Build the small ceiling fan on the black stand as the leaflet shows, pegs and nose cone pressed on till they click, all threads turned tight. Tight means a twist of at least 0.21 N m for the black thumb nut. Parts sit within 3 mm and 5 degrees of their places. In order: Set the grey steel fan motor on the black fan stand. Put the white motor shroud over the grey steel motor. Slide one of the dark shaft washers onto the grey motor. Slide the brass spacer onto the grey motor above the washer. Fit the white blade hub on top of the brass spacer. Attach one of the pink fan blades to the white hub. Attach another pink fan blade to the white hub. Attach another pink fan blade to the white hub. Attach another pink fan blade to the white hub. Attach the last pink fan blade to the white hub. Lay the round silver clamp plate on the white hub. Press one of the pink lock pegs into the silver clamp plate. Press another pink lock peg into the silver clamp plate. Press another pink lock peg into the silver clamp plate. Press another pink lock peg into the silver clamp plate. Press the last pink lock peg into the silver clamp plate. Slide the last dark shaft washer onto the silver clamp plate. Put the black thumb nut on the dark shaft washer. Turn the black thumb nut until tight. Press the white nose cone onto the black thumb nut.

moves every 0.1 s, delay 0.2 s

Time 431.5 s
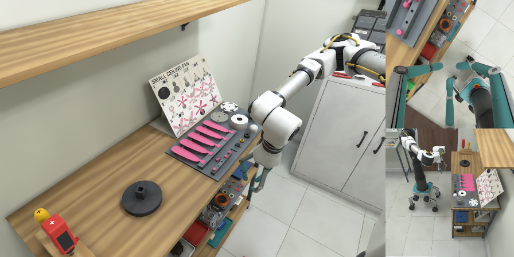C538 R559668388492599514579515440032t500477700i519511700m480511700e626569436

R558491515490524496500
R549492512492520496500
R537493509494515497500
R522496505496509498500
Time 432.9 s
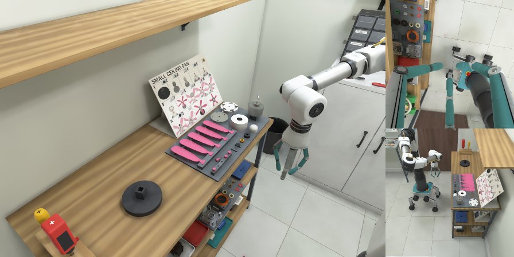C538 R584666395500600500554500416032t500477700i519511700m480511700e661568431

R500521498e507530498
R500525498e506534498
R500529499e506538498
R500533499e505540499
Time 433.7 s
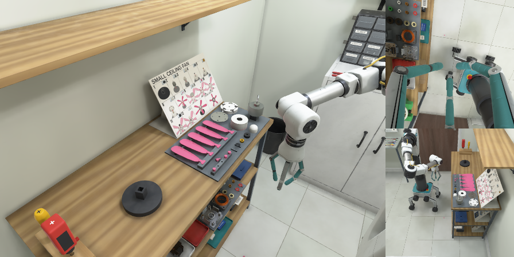C538 R584681395500600500554500416032t500477700i519511700m480511700e662587431

R500531498500500499500e503536501
R500527499e503532501
R500526499e503529501
R500523498e504525501
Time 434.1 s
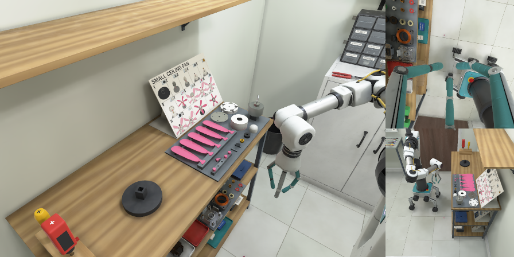C538 R584692395500600500554500416032t500477700i519511700m480511700e662599431

R500522498e504523501
R500521498e504523501
R500520499e504523501
R500522499e504524501
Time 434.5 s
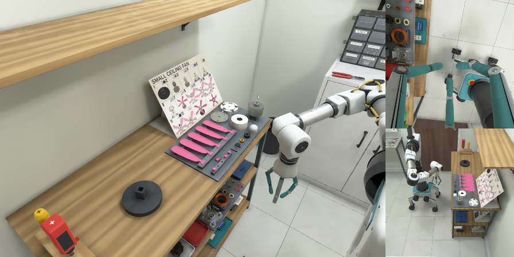C538 R584701395501600500554499416032t500477700i519511700m480511700e661608432

R500522499e503523501
R500521498e503521502
R500520498e503521502
R500520499e503521502
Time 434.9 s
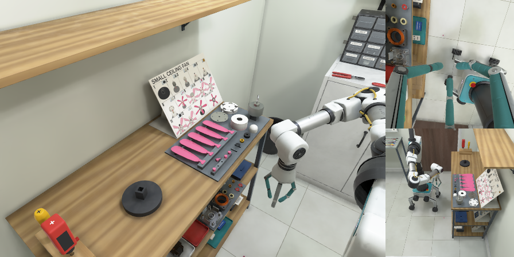C538 R584709395501600500554499416032t500477700i519511700m480511700e661618433

R500522499e503523502
R501522499e503523502
R500523498499501500500e502524503
R500526499e502527503
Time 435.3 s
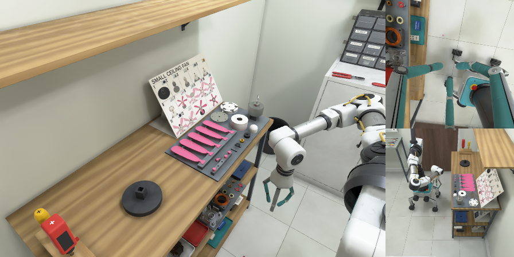C538 R584716395501600500554499416032t500477700i519511700m480511700e661625434

R500529499e501529504
R500530499500500500500e501531504
R501531499e500531504
R501532498500500499500e498532505
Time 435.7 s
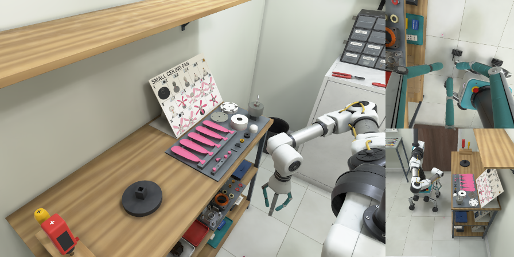C538 R584723395501600499553498416032t500477700i519511700m480511700e661632435

R502535496498500497500e496533506
R503535495497500496500e495531506
R504532495497500496500e495527506
R504533495497500496500e495527506
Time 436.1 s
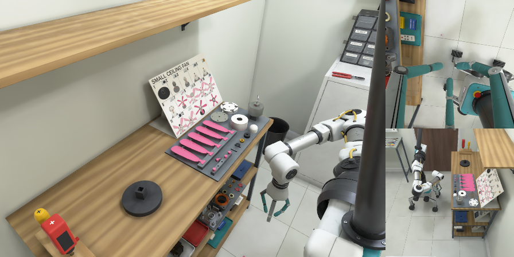C538 R584734394502600499553498416032t500477700i519511700m480511700e660643436

R504532495496500496500e495526506
R504533495496500496500e495528506
R505535494496500496500e494529507
R506537493496500495500e493532507
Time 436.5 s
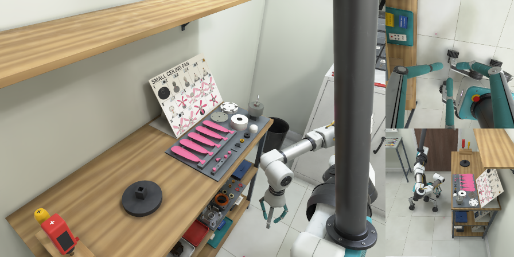C538 R586744393507600495553492416032t500477700i519511700m480511700e657652439

R506536493496500495500e494531507
R506533493496500495500e494529506
R505529494496500496500e495526506
R506530494496500496500e495527506
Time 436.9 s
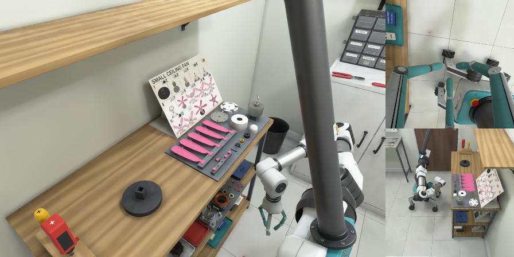C538 R588757391512599490553484416032t500477700i519511700m480511700e654665441

R506531493496500496500e495529507
R506529493496500496500e495529507
R506524494497500496500e495525506
R505519495497500497500e496518504
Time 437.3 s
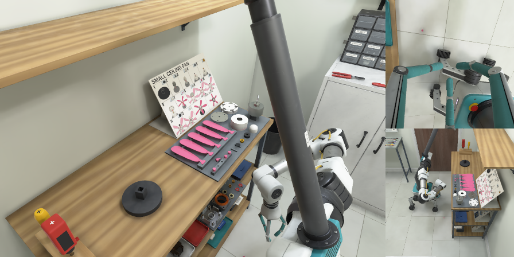C538 R590766389516598486552479417032t500477700i519511700m480511700e652671443

R504513496e498511502
R502508497
R501504498500500499500
R500501499
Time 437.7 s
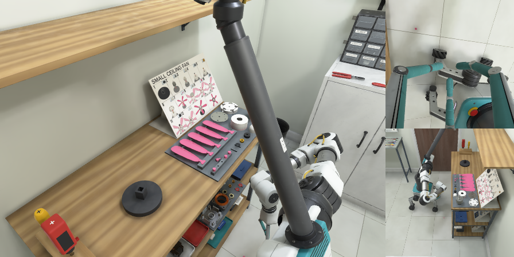C538 R592773387520596482551474418032t500477700i519511700m480511700e651678445

hold
hold
R500507501500500501500
R500517504501500502500
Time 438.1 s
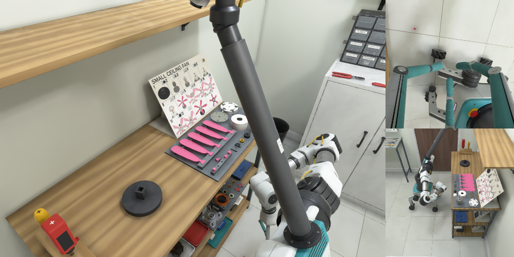C538 R593774387521596482551474418032t500477700i519511700m480511700e650680445

R500532509503500503500
R500544513504500504500
R499553515505500505500
R500558517506500506500
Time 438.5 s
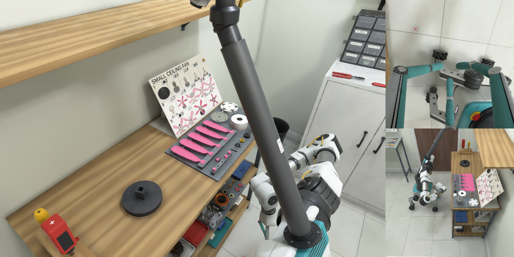C538 R592778389519597483551475418032t500477700i519511700m480511700e651680445

R499560518506500507500
R500561518506499507500
R499561519506499507500
R499561519507500507500e493522497
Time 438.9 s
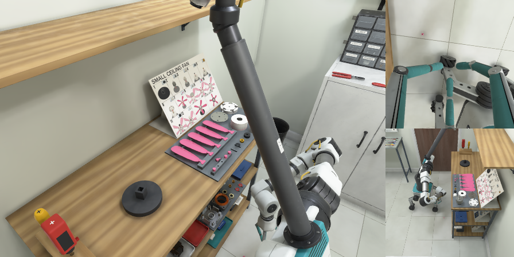C538 R591796394514598488552483416032t500477700i519511700m480511700e650685444

R499561518507500507500e491523497
R499561518506500507500
R499562517505500506500
R498562516504500504500
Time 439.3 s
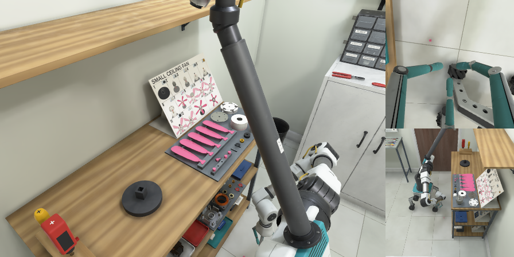C538 R590816401506600495553492416032t500477700i519511700m480511700e649692442

R496563515
R495562514
R494562514501500501500e476538491
R493562513e473538491
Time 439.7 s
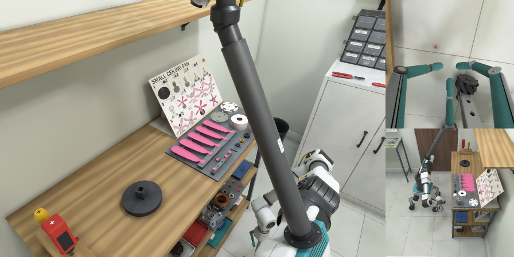C538 R589836407501600499554498416032t500477700i519511700m480511700e645701440

R490560514e470538490
R487556514e469537489
R487545513
R488533510
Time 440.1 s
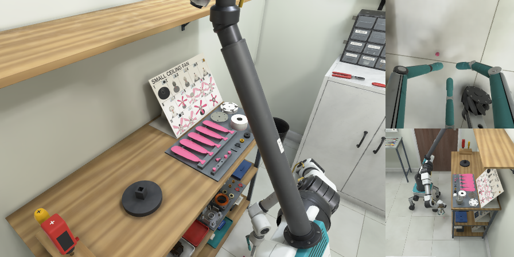C538 R587857411500600499554499416032t500477700i519511700m480511700e637713437

R491519506
R495509503
hold
hold
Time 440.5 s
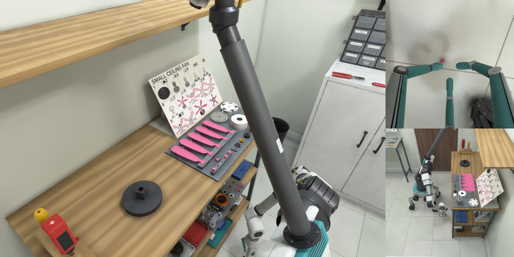C538 R583870415500600499554499416032t500477700i519511700m480511700e629722434

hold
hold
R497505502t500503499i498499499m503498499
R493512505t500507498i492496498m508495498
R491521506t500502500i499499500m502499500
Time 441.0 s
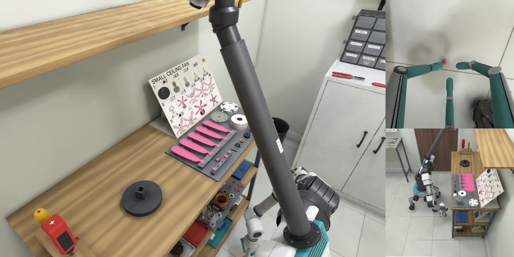C538 R583870415500600500554499416032t500477700i519511700m480511700e629723434

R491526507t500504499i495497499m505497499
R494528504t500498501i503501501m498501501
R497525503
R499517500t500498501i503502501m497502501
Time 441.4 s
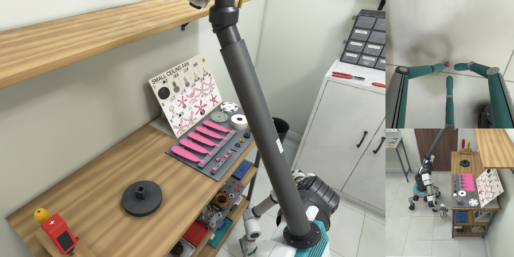C538 R580876417500600499554499416022t500482699i515508699m485508699e625726432

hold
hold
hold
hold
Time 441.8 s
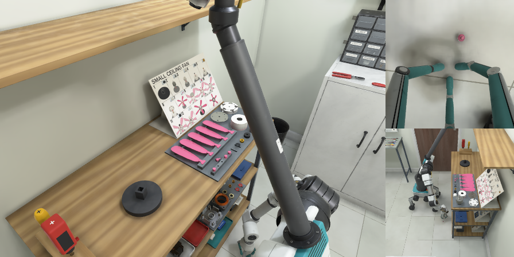C538 R579883418500600499554499416025t500481700i517510699m483510700e621731429

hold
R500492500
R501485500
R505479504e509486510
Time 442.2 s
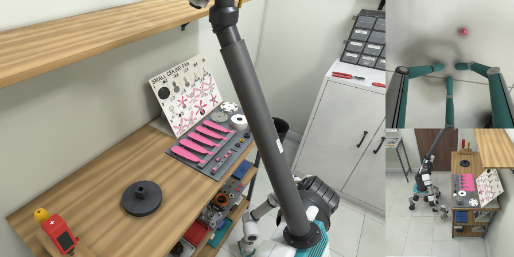C538 R579883417500600500554499416025t500481700i517510699m483510700e621731429

R510478509e512483512
R518483517501500500500e513483511
R525490523e513486509
R529495526e512488506
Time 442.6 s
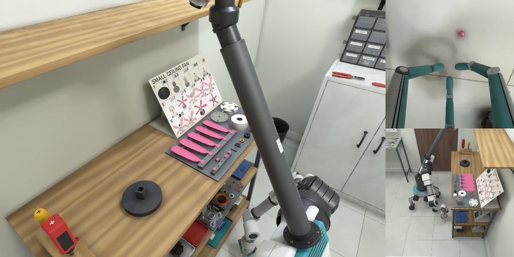C538 R581877419500600500554500416025t500481700i517510699m483510700e625726432

R530497528e511489505
R526498525
R522498520
R514498512
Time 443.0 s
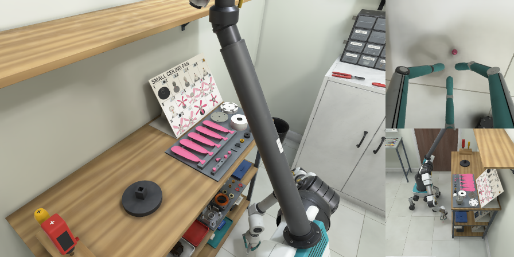C538 R590876428500600500554500416025t500481700i517510699m483510700e629722434

hold
hold
hold
hold
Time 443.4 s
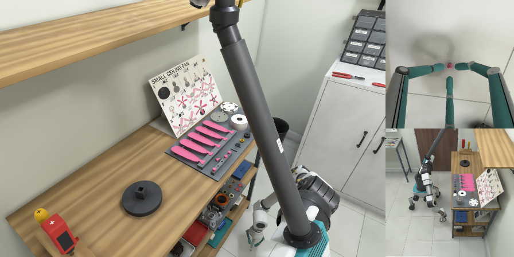C538 R594876432500600500554500416025t500481700i517510699m483510700e630721435

R499504499t500502500i498499500m502499500
R499510499t500505498i495497498m505497498
R499515499t500501500i499499500m501499500
R500517500
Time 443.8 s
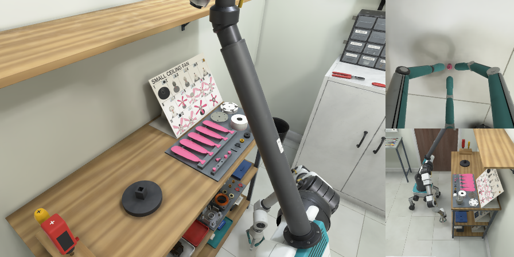C538 R594877432500600500554500416023t500482700i516509699m484509699e630721435

R500515499
R501512499
R500507499
hold
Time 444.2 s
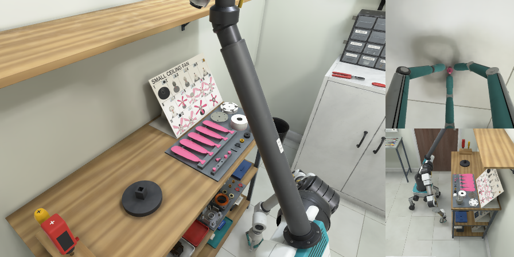C538 R594882432500600500554500416022t500482700i515508699m485508699e627725432

hold
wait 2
Rt500505500i496498500m504498500
hold
Rt500505500m504497500
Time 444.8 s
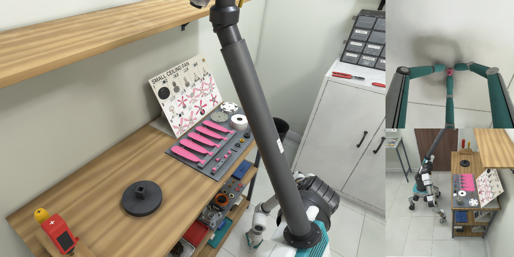C538 R594883432500600500554500416022t500483699i515509699m485509699e626727431

Rt500505500i496498500m504497500
Rt500505500i496498500
Rt500505500i496498500m504497500
Rt500505500i496497500m505496500
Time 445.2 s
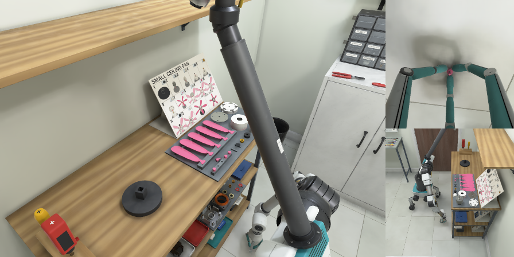C538 R594883432500600500554500416014t500488700i511506699m486509700e626727431

Rt500501500i501500500m501498500
Rt500505497i494497497m507495497
Rt500510496i488493495m513491495
Rt500512495i484491493m518489493
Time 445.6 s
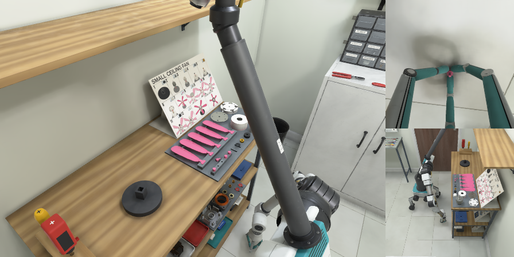C538 R594883432500600500554500416010t500491700i508505700m487509700e626727431

Rm517490494
hold
hold
R501495500i486493494
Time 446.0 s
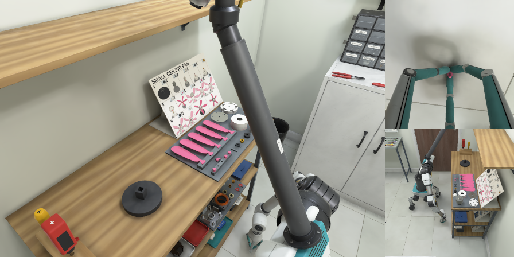C538 R594883432500600500554500416006t500494698i506504699m487508699e626727431

R501491499
R502483498
R504477496t500506498i491496496m513493495
R506474496
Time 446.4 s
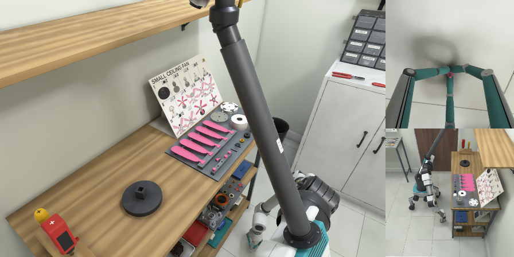C538 R594882432500600500554500416006t500494698i506504699m487508700e627726431

R506475495i490496496
R505482496m513492495
R503489497
hold
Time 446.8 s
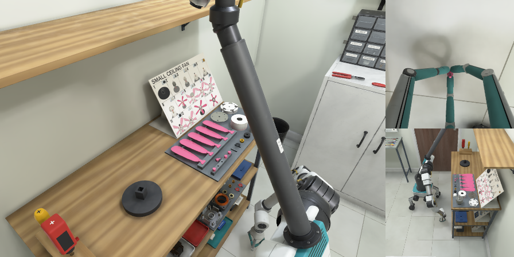C538 R596875431500600500554500416007t500493699i507504699m487508700e632719435

hold
hold
R502492497
R505484495e506489506
R509471492
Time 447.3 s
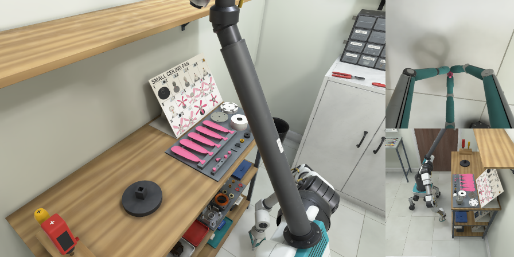C538 R596874431500600500554500416007t500493699i507504699m487508700e633719435

R513460490
R517448488i489497496m514492494
R520440486
R519434487
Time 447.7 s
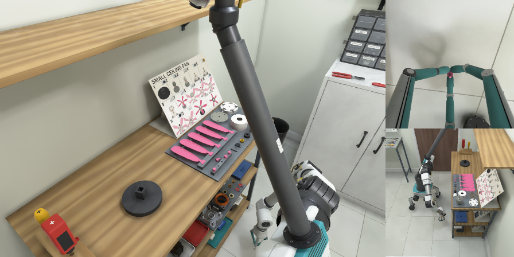C538 R598867429500600500554500416007t500493699i507504699m487508700e637713437

R516432488t500507498i488496496m516492494
R511430492t500508497i486495494m517491493
R507429494499500500500t500510497i484494494m518490493
R505428496
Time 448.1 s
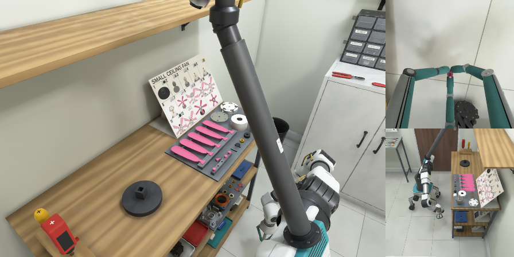C538 R604848425500600501554501416007t500493699i507504699m487508699e649698440

R503428497i484495494
R503428497
R502428498
R503428498
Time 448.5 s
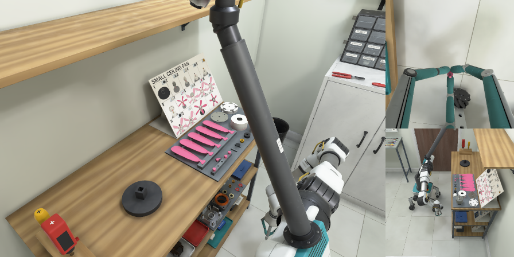C538 R606825424500600500554500416006t500494699i506504699m487509699e657680441

R502428498
R502428498e519443480
R502429498e520444475
R502433497
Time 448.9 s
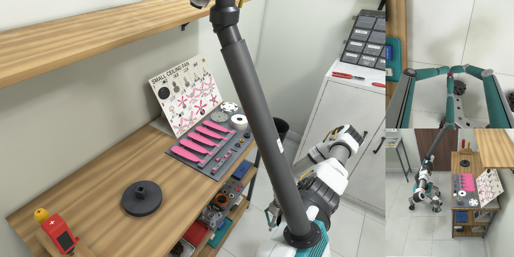C538 R607803424500600500554500416006t500494699i506505699m487509699e663661438

R502440497
R502452498
R501465499
R501479499
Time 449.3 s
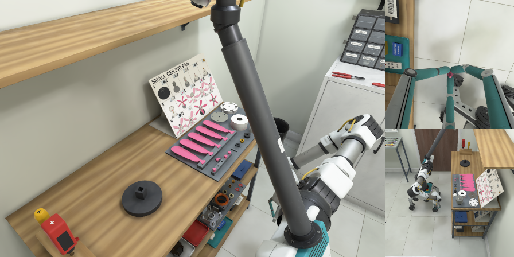C538 R608781424500600500554500416006t500494699i506505699m487509699e669643430

R500489499
hold
Rt499508497m518491493
hold
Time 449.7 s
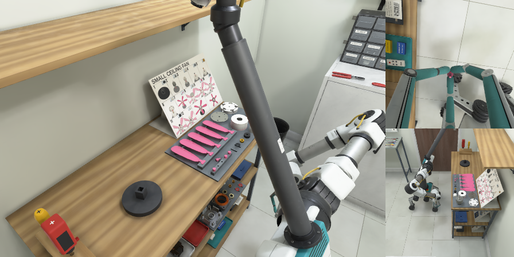C538 R608773424500600500554500416006t500494699i506505699m487509699e670635425

hold
R500498499
R500496499
R499492499501500500500e500495501
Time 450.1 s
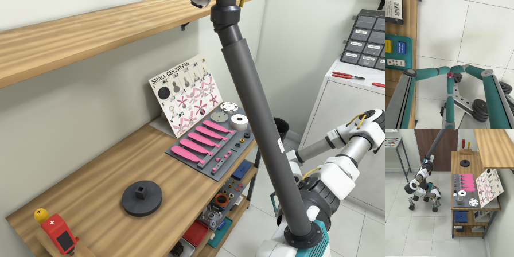C538 R608772423500600500554500416006t500494699i506505699m488509699e671635425

R499487500e501491501
R499482500501500501500e503488501
R499478500e505486500
R500474499e507484499
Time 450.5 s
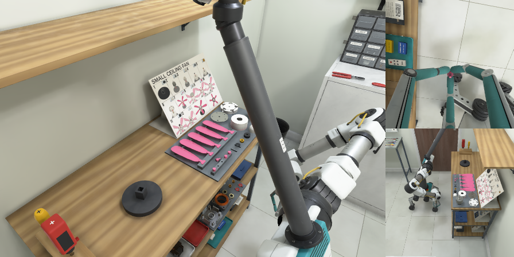C538 R608769424500600501554501416006t500494699i506505699m488509699e671632425

R500470499e508482498
R500466499e509479496
R500465499e510479495
R500468499e509481496
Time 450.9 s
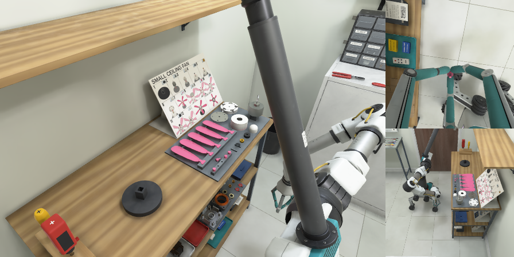C538 R608760424499600501554501416006t500494699i506505699m488509699e674626424

R499470499t499508497i484496494e509484497
R499471499501500500500e509485497
R500471499e509484497
R500471499e509484497
